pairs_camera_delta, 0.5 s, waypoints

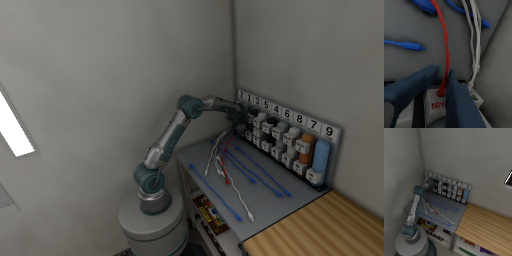R 299 45 1520, 4 61 80, -44 -71 56, 21. Base. Camera 867, -13 -87 -48

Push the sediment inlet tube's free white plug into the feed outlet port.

position x=-76 y=-14 z=-112 rotation rx=+1.2 ry=+23.2 rz=+14.1 | base forward=+0 left=+0 turn_left=+0.0
